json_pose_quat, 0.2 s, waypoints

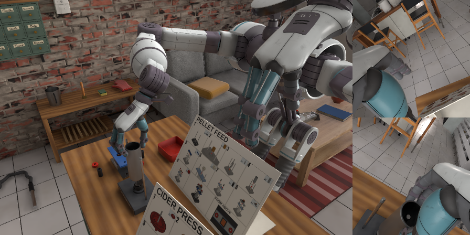R 780 43 240, 0 1 -100, 100 5 0, 49, tips 21 22 153, 34 92 154, 9 92 154. L 679 524 576, 0 0 -100, -98 -19 0, 119, tips 21 14 152, 30 -130 154, 6 -130 154. Base. Camera 989 773 793, -40 -76 -51, -87 48 -3
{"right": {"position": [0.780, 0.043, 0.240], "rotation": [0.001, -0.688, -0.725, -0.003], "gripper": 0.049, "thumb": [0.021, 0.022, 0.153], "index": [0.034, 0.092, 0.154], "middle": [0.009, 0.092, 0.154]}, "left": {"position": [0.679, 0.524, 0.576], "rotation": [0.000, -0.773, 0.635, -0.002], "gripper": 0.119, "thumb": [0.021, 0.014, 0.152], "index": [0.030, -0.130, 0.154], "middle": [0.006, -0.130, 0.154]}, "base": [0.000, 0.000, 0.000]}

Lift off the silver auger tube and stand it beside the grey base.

{"right": {"position": [0.780, 0.042, 0.284], "rotation": [0.002, -0.688, -0.725, -0.002], "gripper": 0.035, "thumb": [0.023, 0.039, 0.150], "index": [0.033, 0.082, 0.153], "middle": [0.009, 0.083, 0.152]}}
